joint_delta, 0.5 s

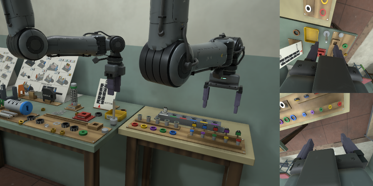R joints -4 -2 16 103 -2 -99 -14, 394 -345 994, 0 0 -100, 0 -100 0, 94. L joints 2 -2 -13 92 -28 -95 -45, 418 113 972, 0 1 -100, -100 -8 0, 50. Torso joints 677. Base. Camera -416 -399 1244, 87 40 -27, 43 -90 5

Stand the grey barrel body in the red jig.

R500500500500500500500500 L504500498488500509499500 B500500500
